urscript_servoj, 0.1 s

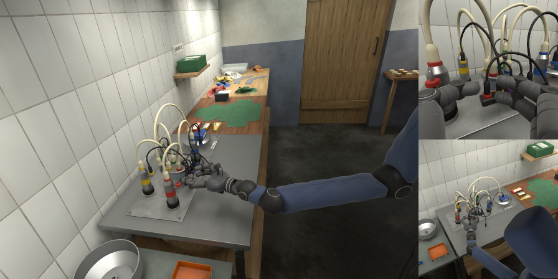R joints 12 3 1 84 43 -9 93, 904 -528 118, 71 -70 -6, -70 -71 -9, 25, tips 0 -25 159, 15 23 160, -15 23 160. Torso joints 938. Base. Camera 883 289 701, -8 -88 -47, -98 15 -12
servoj([0.2024, 0.0489, 0.0251, 1.4686, 0.7457, -0.1546, 1.6204])
rq_move(213)
set_thumb([0.000, -0.025, 0.159])
set_index([0.015, 0.023, 0.160])
set_middle([-0.015, 0.023, 0.160])
set_torso([0.938])
set_base([0.000, 0.000, 0.0000])

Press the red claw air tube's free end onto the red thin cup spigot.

servoj([0.1437, 0.0822, 0.0304, 1.5704, 0.6765, -0.3007, 1.6105])
rq_move(207)
set_thumb([0.000, -0.027, 0.159])
set_index([0.015, 0.026, 0.160])
set_middle([-0.015, 0.026, 0.160])
set_base([0.000, 0.000, 0.0004])
